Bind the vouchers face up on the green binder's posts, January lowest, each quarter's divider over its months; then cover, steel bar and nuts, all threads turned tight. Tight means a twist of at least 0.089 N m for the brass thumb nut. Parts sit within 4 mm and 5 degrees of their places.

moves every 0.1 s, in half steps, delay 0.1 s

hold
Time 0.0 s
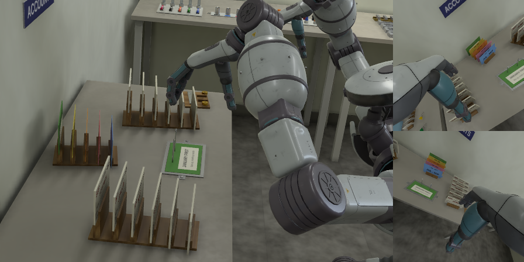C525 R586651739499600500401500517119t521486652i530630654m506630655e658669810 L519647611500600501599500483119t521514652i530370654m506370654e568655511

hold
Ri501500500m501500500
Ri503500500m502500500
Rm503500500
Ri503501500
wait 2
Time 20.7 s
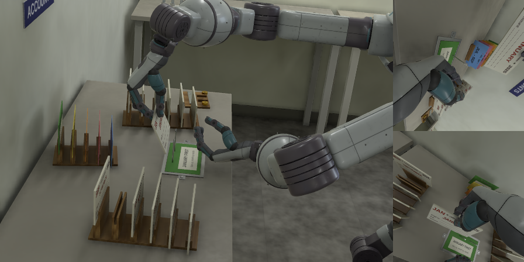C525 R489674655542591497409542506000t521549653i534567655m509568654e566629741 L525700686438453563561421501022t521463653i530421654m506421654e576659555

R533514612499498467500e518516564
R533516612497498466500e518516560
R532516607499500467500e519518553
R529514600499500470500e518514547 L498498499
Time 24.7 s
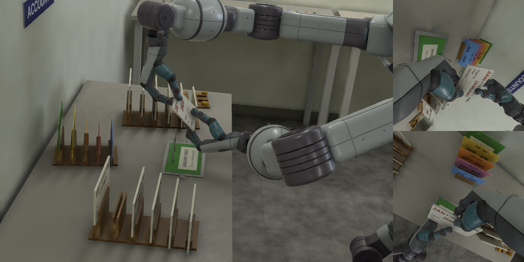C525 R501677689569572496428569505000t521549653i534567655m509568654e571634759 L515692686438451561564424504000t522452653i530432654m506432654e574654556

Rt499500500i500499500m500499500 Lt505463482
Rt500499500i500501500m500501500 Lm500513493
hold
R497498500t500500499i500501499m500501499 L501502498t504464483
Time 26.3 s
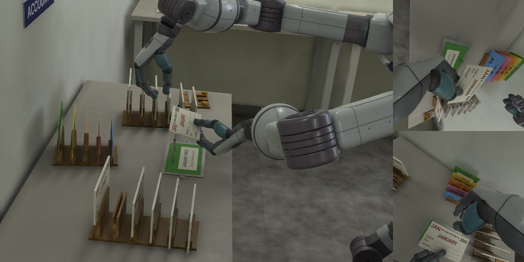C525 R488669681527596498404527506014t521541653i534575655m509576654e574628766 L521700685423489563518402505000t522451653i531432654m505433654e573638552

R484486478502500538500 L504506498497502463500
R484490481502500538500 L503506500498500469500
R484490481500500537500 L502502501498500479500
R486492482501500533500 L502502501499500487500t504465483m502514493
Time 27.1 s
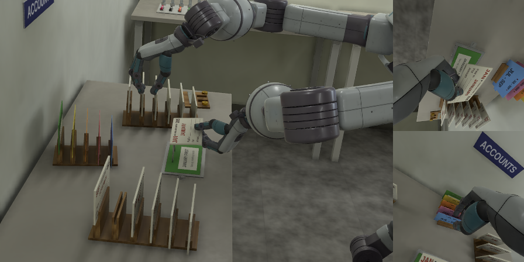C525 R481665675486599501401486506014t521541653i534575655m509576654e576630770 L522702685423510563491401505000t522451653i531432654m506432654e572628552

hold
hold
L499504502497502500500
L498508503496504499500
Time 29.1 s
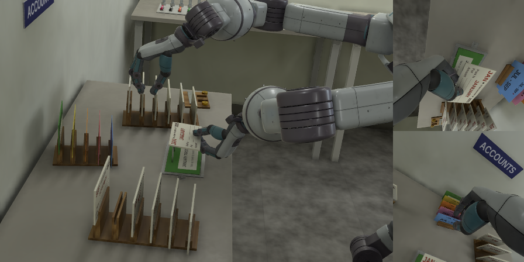C525 R481665675486599501401486506014t521541653i534575655m509576654e576629770 L521708686425513565490401509000t522451653i531433654m506432654e571629555

L499500494
L502500497
L504502498
L503500502
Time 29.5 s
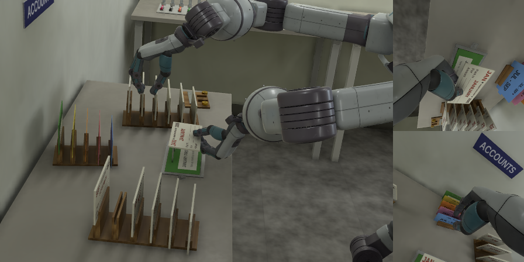C525 R481665675486599501401486506014t521541653i534575655m509576654e576629770 L521708686425514565490401509000t521451653i528432654m504434654e571629554

L505500504
L503500507
L501500506
L499498504
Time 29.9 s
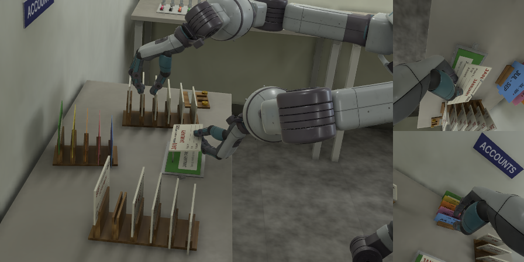C525 R481665675486599501401486506014t521541653i534575655m509576654e576629770 L522709686425514565490401509000t521451653i528432654m504434654e571629555

L498498503
L499500502
L498500499t505465483i501523489m503514492
hold
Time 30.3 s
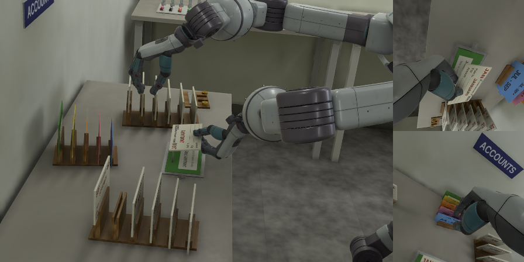C525 R481665675486599501401486506014t521541653i534575655m509576654e576629770 L521708686425514564490401509000t521451653i528432654m504434654e571629555

hold
L500500500
Lt501473489i497518492m501511494
L498506499500500493500t500491497i498506498m500504498e497482508
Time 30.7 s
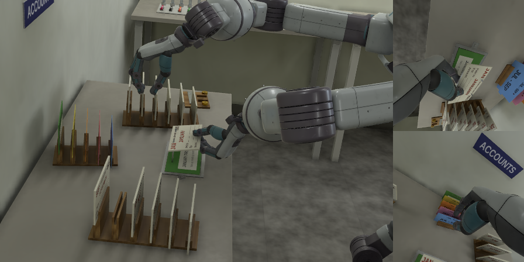C525 R481665675486599501401486506014t521541653i534575655m509576654e576629770 L521708686425514565490401509000t523452653i533433654m505434654e571629555

L498510499499500484500t499500500i499500500m500499500e496472509
R500500500 L498516499497500473500t500501500i499499500e493454517
L498524499496500465500m500499500e491444523
L497526500495500459500t500500499i501499499e488432533
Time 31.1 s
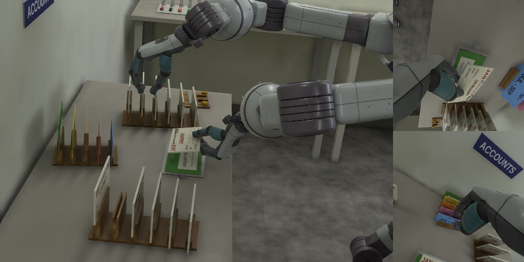C525 R481665675486599501401486506014t521541653i534575655m509576654e576629770 L522711686427523565477403510002t523454654i532431655m505432654e570622558

L497526500495500459500t500502499i501497499m500497499
L500522500497500463500t499506500i500493500m500492500
L506516499498500469500t498510500i499488500m501488500
L517512497498500479500t499507500i497490500m501491500
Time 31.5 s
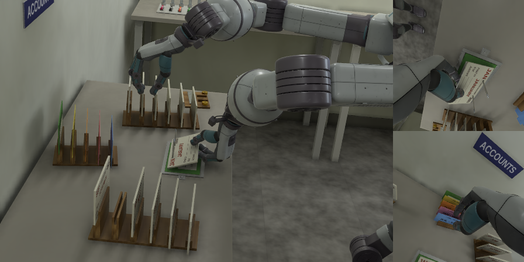C525 R481665675486599501401486506014t521541653i534575655m509576654e576629770 L522717686436542564453412511011t523458653i533426654m505427654e568612564

L527508497t499504500i498495500m501496500
L534506497i498500501
R501500498 L536504498
R503502490 L534494497e504492495
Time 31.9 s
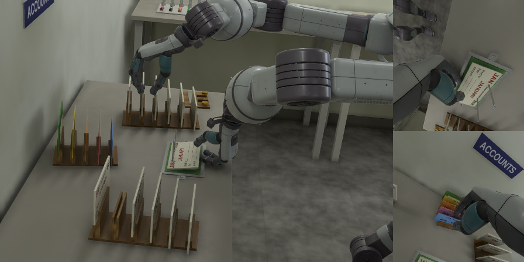C525 R481665675486599501401486506014t521541653i534575655m509576654e576629770 L527719686439547564448416512024t522464653i530419655m506420654e568612563

R506506475 L534484497i500501500
R514512446500500503500 L528478495501500508500i500502500
R521518419e477506449 L521480495501500516500
R527522397500500503500e472506433 L512482494504500525500
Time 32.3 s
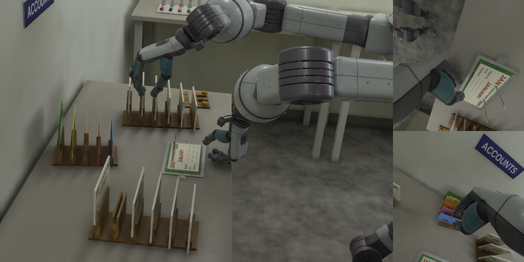C525 R483667668485599500401485506014t521541653i534575655m509576654e573631764 L533716685437544564451414511023t521464653i530420655m506420654e570611560

R528522389500500503500e470504425 L502482494504500532500
R529528388500500503500e469512416 L500488493505500538500
R529524388500500503500e471512413 L499486494505500541500
R531524389500500503500e476512414 L500484493505500541500
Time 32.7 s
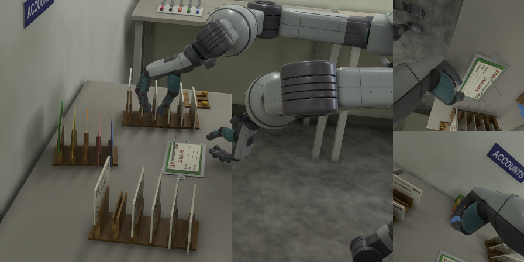C525 R488671646483599501402483506014t521541653i534575655m509576654e567632748 L533712684429528565471405510022t521464653i530421655m506420654e571621555

R531524389500500503500e478510408 L499482494505500541500
R531524389500500503500e482510406 L499484494506498543500
R529524388499500504500e486514403 L499486494507498542500
R529522388e490514401 L497486493505498541500
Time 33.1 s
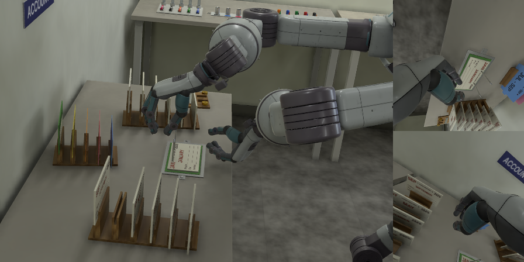C525 R494676624482598501402482506014t521541653i534575655m509576654e564634729 L533708683424506565499400507022t521464653i530421655m506420654e573633551

R531524389500500503500e494514402 L497486493505500541500
R531524389500500503500e496508399 L499488494505500541500
R529526391499500504500e501508400 L499486492505500541500
R527532397499500504500 L497486493505498541500
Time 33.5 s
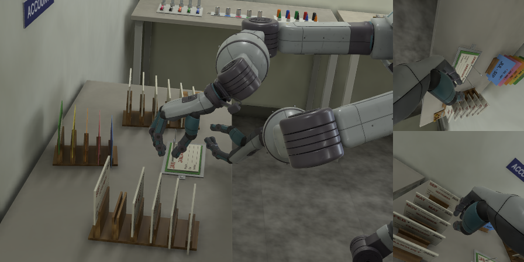C525 R500681602480598501402480506014t521541653i534575655m509576654e563637709 L532704682426483565526403504022t521464653i530421655m506420654e576644549

R524540411 L496486492505498541500
R517546438500500503500 L496490495505500541500e508544503
R509544467 L495490494505500538500
R502530487 L497492498503500530500
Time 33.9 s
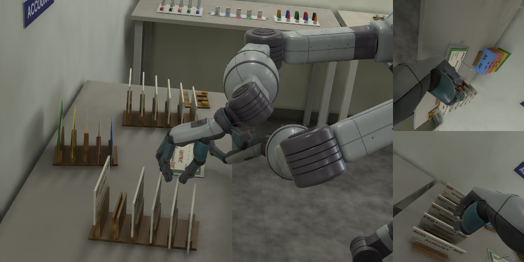C525 R504689586478597502403478506014t521541653i534575655m509576654e566641696 L532699680433461563551414502022t521464653i530421655m506420654e577652549

R501516498 L498498499502498518500
R500502500
L500500500500500503500
hold
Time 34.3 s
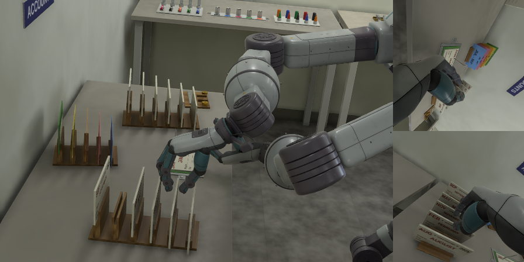C525 R504692585477597501403477507014t521541653i534575655m509576654e566643696 L532698680437454563561420502022t521464653i530421655m506420654e578655550

hold
hold
R500506500
R500512500
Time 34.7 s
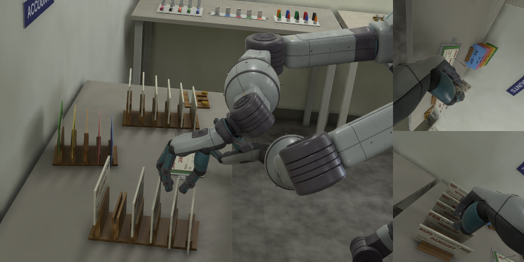C525 R504692585477597501403477506014t521541653i534575655m509576654e566643696 L532698680438453563561421501022t521464653i530421655m506420654e578655550

R501522498
R501526498e501508498
R501530498e501510498
R500528500e501510498
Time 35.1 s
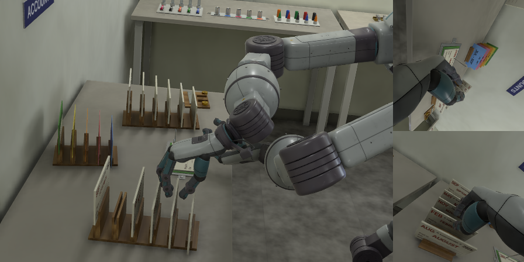C525 R504697585477597502403477506014t521541653i534575655m509576654e566645695 L532698680438453563561421501022t521464653i530421655m506420654e578655550

R500524500
R500516500
hold
hold
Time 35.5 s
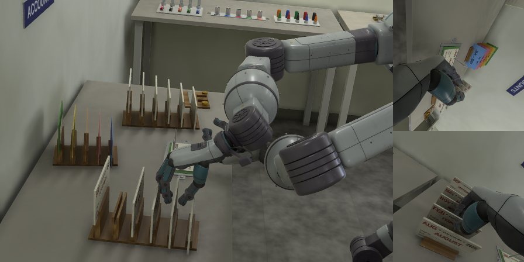C525 R505701585477597502403477506014t521541653i534575655m509576654e566647695 L532698680438453563561421501022t521464653i530421655m506420654e578655550

hold
R497500500499500494500t500502500i500498500m500499500
R497500500499500487500t500505500i500495500m500496500
R494500501500500483500i500494500
R494500501499500484500t500505500i500494500m500496500
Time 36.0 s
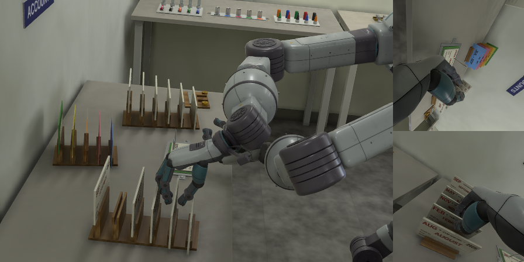C525 R504701585483598501402483506009t521543653i534572655m509573654e566647694 L532698680438453563561421501022t521464653i530421655m506420654e578655550

R496500502498500489500t500505500i500494500m500496500
R500500500i500495500m500496501
Rt500499500i500499499m500496500
Rt500502499i499498499m501500500
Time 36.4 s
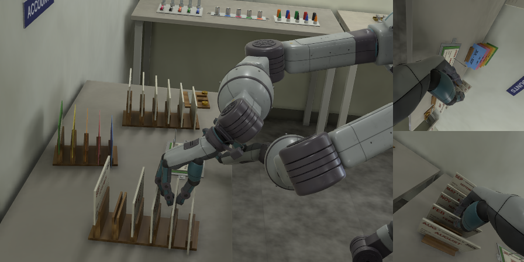C525 R504701585489599501401489507002t521546654i534568656m509569655e567647694 L532698680438453563561421501022t521464653i530421655m506420654e578655550

R500498500t502516495i498491497m500495497
R500490500t504531488i496484494m499489494
R499470504t505539482i495479491m498483491
R500450510e495470511
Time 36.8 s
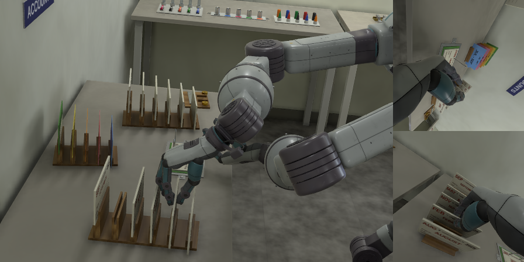C525 R504700585489599501401489507000t521548653i534567655m509568654e566646695 L532698680438453563561421501022t521464653i530421655m506420654e578655550

R501432526i495479491e490456527
R502422541
R501424560500500497500
R500428569499500494500i499478490m498484491e490446569
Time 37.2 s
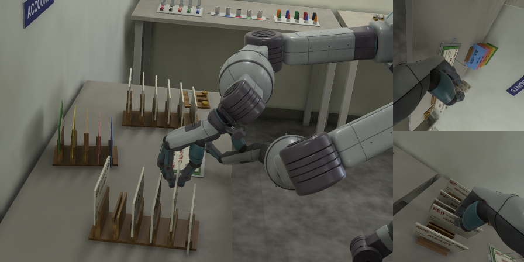C525 R505686591489599500401489507000t521549653i529568655m509567654e564639703 L532698680438453563561421501022t521464653i530421655m506420654e578655550

R497448586501500486500e492438580 L500500500
R494466601501500478500e496456591
R492486615499500470500e502488597
R488496619497500466500e506504595
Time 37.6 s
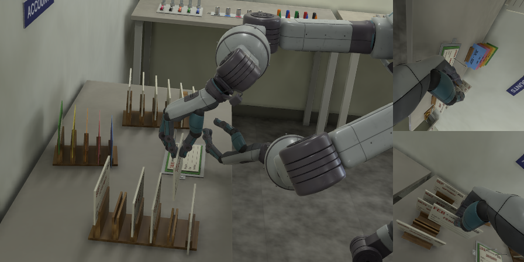C525 R504677608499600500400499507000t521549653i528567655m510567654e563631720 L532698679438453563561421501022t521464653i530421655m506420654e578655549

R487500621497500466500e509510590
R489502622498500464500e513510588
R490502621498500464500e514510579
R490500621498500464500e515506572
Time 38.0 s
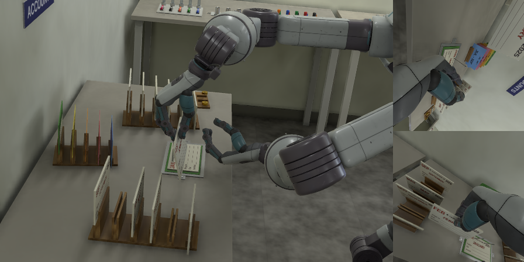C525 R503677632522598498403522506000t521549653i528567655m510567654e565633737 L532698680438453563561421501022t521464653i530421655m506420654e578655550

R491502619497498466500
R488502619499498467500t504537482
R490504621499500467500
R488502619499500467500e515502548
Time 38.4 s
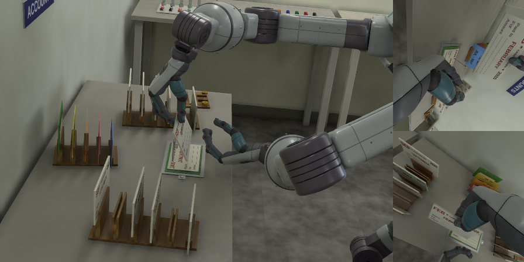C525 R502677656543590497410543505000t521549653i528567655m510567654e568635750 L532698680438453563561421501022t521464653i530421655m506420654e578655550

R491504619498500464500e516498543 L497500500
R490502616497500466500 L491500506
R494504601499500470500 L476496517
R493504581499500477500 L457494528
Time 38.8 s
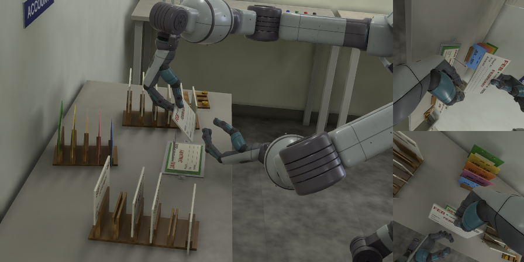C525 R501677679563578495422563504000t521549653i528567655m510567654e571636758 L531698680438453563561421501022t521464653i530421655m506420654e577655551

R497500549501498486500 L446486530e479482529
R497500525 L445480525e480474528
L452472515
Rt503536483i500477490m497483491 L463470508
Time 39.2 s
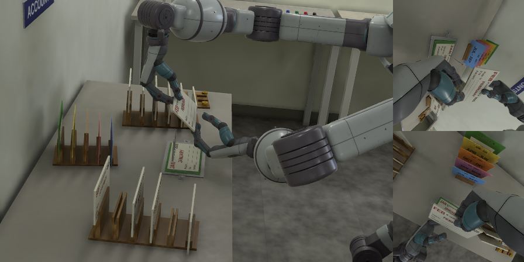C525 R501677689569572496428569504000t521549653i528567655m510567654e571635759 L520695686438453563561421501022t521464653i530421655m506420654e573651555

L476478502
Ri499479491m499484491 L484486501
Rt503537482i495485493m505488493 L493494500
Ri495487495
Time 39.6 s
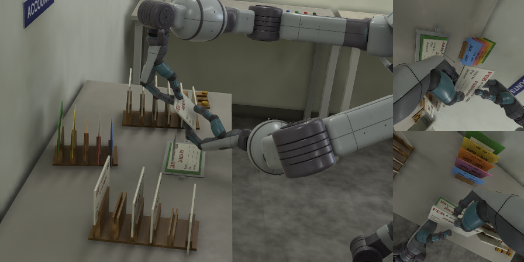C525 R501677689569572496428569504000t520548653i537565655m503567654e571635759 L515691686438453563561421501022t521464653i530421655m506420654e573649555

Ri495486494m503485492
Rt504536483i495484493m500482490 L500500500
hold
L500500500499498502500
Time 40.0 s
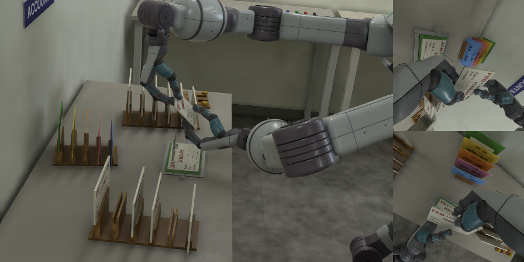C525 R501677689569572496428569504000t519549653i535566655m510569654e571635759 L515691686438453563561421501022t521464653i530421655m506420654e573648555

Ri496483493m496480489 L502502501499496502500
L502504504496490502500
L501506506494484505500
Rt509536483i495484493m503483491 L501506506494484505500
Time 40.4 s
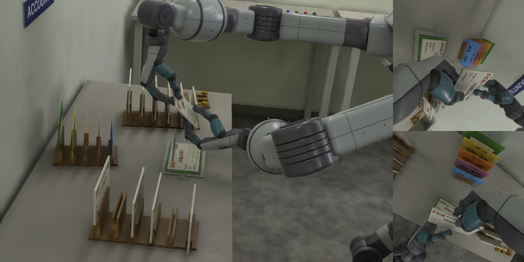C525 R501677688569572496428569504000t515549652i535566655m503569654e571635759 L515691686435454561562421506022t521464653i530421655m506420654e572650559

Rt511536483m505485492 L502506504495488504500
Rm503483491 L500502503496492502500
Ri496483493m498480489
hold
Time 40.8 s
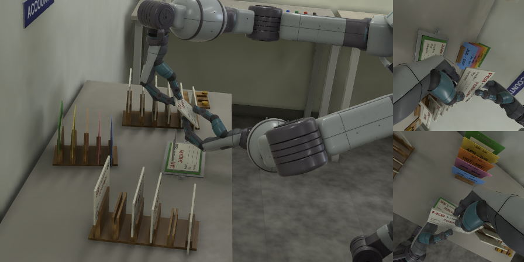C525 R501677689569572496428569504000t518550652i534566655m509570654e571635759 L515692687432454558563423513022t521464653i530421655m506420654e570652562

hold
Ri494486494m494479488
Lt500498500i500503500m500501501
Lt500495500i500506500m500504501
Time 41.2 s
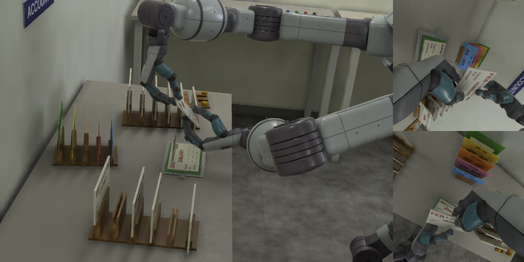C525 R501677689569572496428569504000t519549653i535565655m513569654e571635759 L515692687432454557563423513022t521464653i530421655m506420654e570652562

Rt509536483i495484493 L500500500499498502500i500506500m500505500
Lt500495500i500507500m500506500
L500500500500500500500t500496500i500507500m500506500
Lt500496500i500507500m500505500
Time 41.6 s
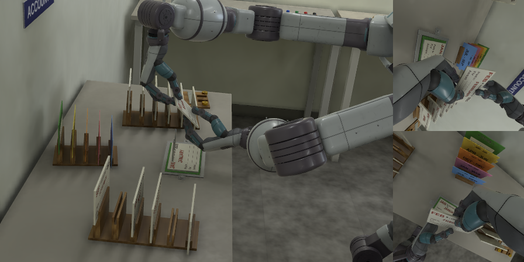C525 R501677689569572496428569504000t519549653i534565655m512569654e571635759 L515692687432454557563424514010t522458653i530429655m506426655e570652563

Rt510536483m495478488 Lt500495500i500506499m500506499
Lt500495500m500506499
Lt499500500i500502499m500505500
Ri496482492m500482490 Lt501487495i499511496m500503498
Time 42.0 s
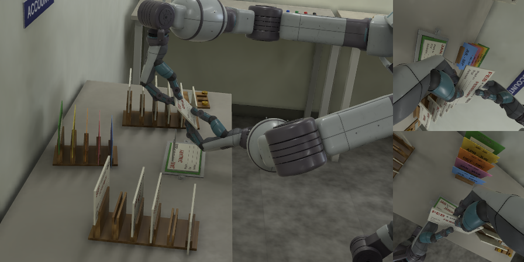C525 R501677689569572496428569504000t518549653i534566655m507568654e571635759 L515692687432454557563424514002t521455654i530433655m506433654e570652562

Lt503472489i499520492m500506496
Lt505461482i499526488m501509494
Ri495483492m494478487 Lt505463483
Li498526487m501511494
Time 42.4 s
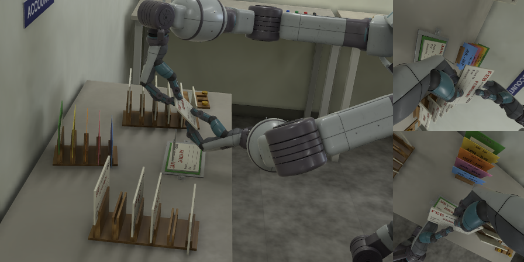C525 R501677689569572496428569504000t521549653i535566655m513568654e571635759 L515692687432454557563424514000t521453653i530435655m506433654e570652562

R500500500501502498500t505519493i498491497m496488494
Rt501500500i501500500m502499500
Rt501499500i501500500m503500500
Ri500501500m502501500
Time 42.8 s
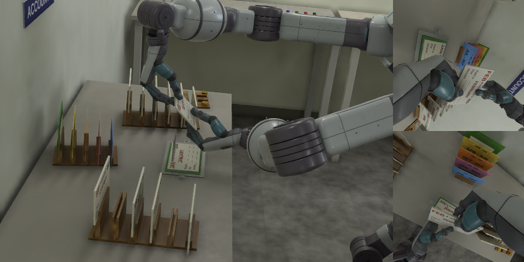C525 R501677689569572496428570505001t520547653i534567655m511569654e571635759 L515692687432454557563424514000t521453653i530435655m506434654e570652562

R496496499499500502500t501500500i500501500 L504504501
R489488502m501501499 L507508500501500498500
R482482514499498504500t501496500i500505500m501505499 L513512499501502491500
R478482534501498513500t501493499i500509499m499508499 L516512499500502483500e500488493
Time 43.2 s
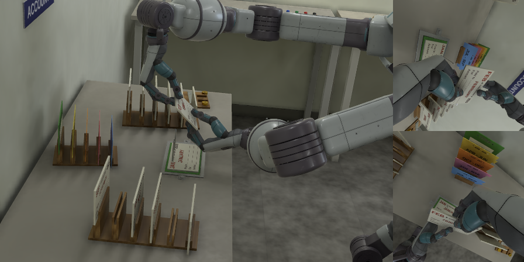C525 R499675689569572496428569504003t520546654i535568655m513571654e571634758 L516693687431455557562423513000t521453653i530435655m506434654e571653562

R479488556501498523500t501494499i499507499m498505500 L516512499501504474500e501476486
R484496580500498534500t501497500m497501501 L513512499502504467500
R488502595499496539500m497499501e555504606 L510510497501504461500
R492506600500496542500e562508609 L508508496500506458500
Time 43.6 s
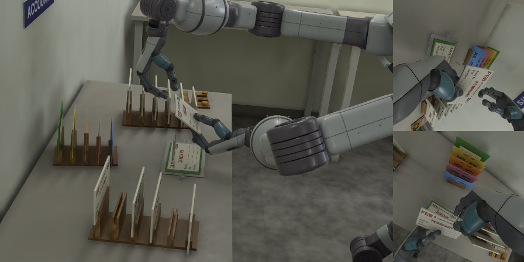C525 R495674701555583497417555503016t521540653i534576654m511576654e577634773 L519697687425467558547412511000t521453653i530435655m506434654e571648559

R492506597501496540500e569512603 L508508499502506460500
R493508596500496542500e572518599 L507508497502506460500
R492510597498496540500e576518594 L508510496500506458500
R492510600498496540500e582518591 L505508496500506458500
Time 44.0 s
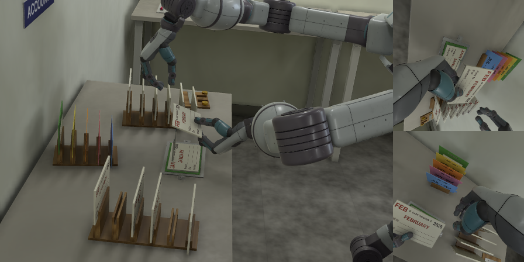C525 R492676720530595499405530500016t522540653i533576654m509576654e591637793 L521700686421488561521402508000t521453653i530435655m506434654e572638555

R493510599501496540500e584516585 L505508496501504461500
R492510597501496540500 L502508497500504466500
R493512596501496540500 L502506497501504474500
R490514596500496542500 L500502500501502486500
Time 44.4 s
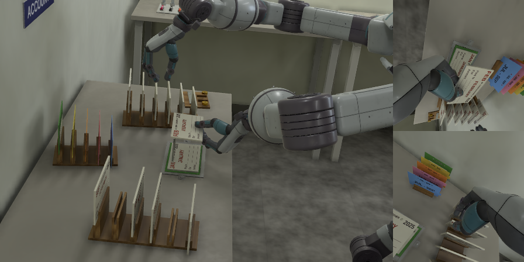C525 R489678740503600499400503497015t522540653i533576654m509576654e608640809 L522702686423507563496400506000t521453653i530435655m506434654e572630553

R493524586499496536500 L500502500
R495538568499496529500
R497544542499498519500e544516524
R499538519
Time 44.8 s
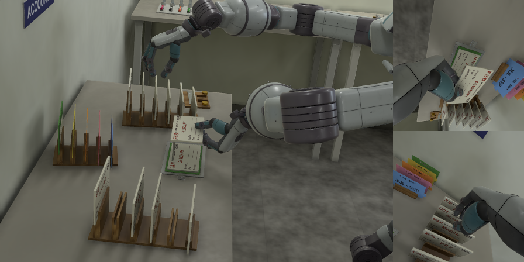C525 R486683756480598499402480494015t522540653i533576654m509576654e621645818 L522702686423510563492401506000t521453653i530435655m506434654e572629553

R498522506
hold
hold
hold
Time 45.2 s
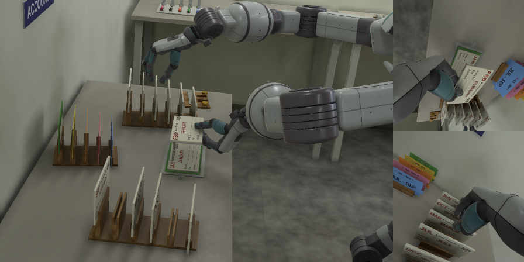C525 R486687757478598498403478494015t522540653i533576654m509576654e622646818 L522702686423510563492400506000t521453653i530435655m506434654e572628553

R500506500 L500502500500502497500
R498512499 L498506499499502492500
R497522500 L496510499497502488500
R499526502 L496512502497502488500
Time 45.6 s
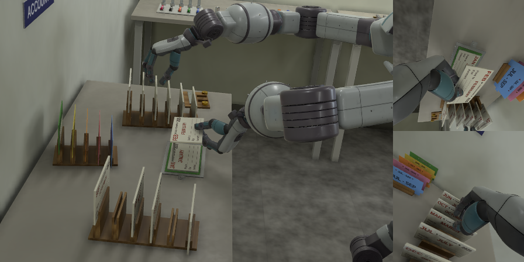C525 R486689757478598499403478494015t522540653i533576654m509576654e622647818 L522704686424514564487401507000t521453653i530435655m506434654e572626553

R500530503 L499514502497502490500
R502528501 L500516500497502493500
R501520498 L498514499
R500510497501500498500 L498516499
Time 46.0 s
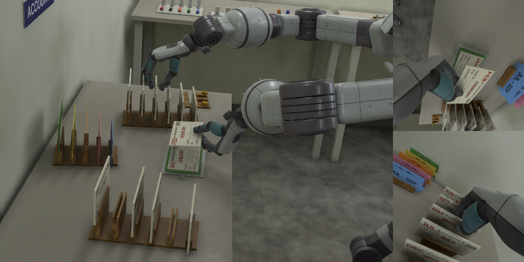C525 R486695758478598499403478494015t522540653i533576654m509576654e622649818 L521707686426519565483402508000t521453653i530435655m506434654e571625555

R498504499 L500514500
L500510500
hold
hold
